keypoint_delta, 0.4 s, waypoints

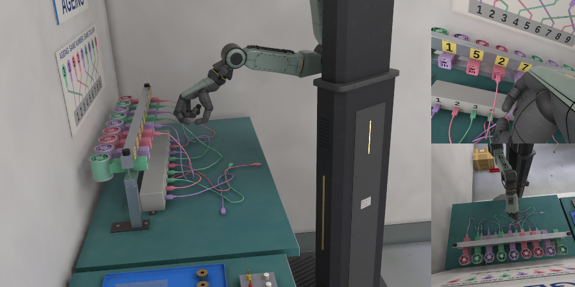R -112 523 1451, -10 95 -28, -97 -4 22, 4, tips 22 40 129, 24 73 131, 8 53 90, -13 48 80. Base. Camera 713, -3 38 93, 100 7 0

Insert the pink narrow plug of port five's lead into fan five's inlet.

R524525513530500506539501487t500501500i500500500m500500500r500500500 B500500500
